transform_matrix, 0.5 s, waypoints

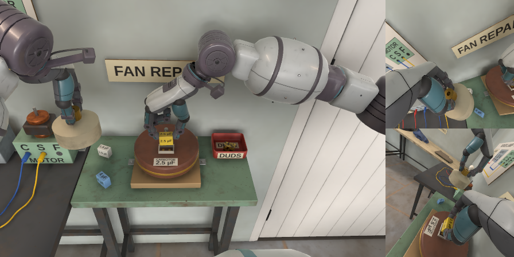R 604 309 955, 0 -1 -100, 1 100 -1, 16, tips 21 33 153, 24 84 154, 9 55 80. L 571 524 1051, 0 0 -100, -97 -25 0, 22, tips 19 -37 152, 34 -80 154, 8 -78 154. Base. Camera 75 273 1432, 75 -5 -65, -3 -100 4
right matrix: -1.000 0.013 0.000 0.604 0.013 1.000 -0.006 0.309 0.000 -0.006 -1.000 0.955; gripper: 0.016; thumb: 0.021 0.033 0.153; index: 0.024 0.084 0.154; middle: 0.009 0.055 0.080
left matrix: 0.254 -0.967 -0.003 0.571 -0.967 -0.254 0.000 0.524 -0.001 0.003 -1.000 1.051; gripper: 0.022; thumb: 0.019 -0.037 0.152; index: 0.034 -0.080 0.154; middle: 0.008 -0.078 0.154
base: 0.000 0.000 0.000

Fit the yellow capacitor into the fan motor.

right matrix: -1.000 0.014 0.002 0.615 0.014 1.000 0.002 0.313 -0.002 0.002 -1.000 0.939; gripper: 0.001; thumb: 0.026 0.061 0.144; index: 0.028 0.056 0.145; middle: 0.009 0.055 0.079
left matrix: 0.254 -0.967 -0.002 0.571 -0.967 -0.254 0.009 0.523 -0.010 0.000 -1.000 1.051; gripper: 0.007; thumb: 0.022 -0.057 0.147; index: 0.032 -0.067 0.150; middle: 0.008 -0.069 0.150
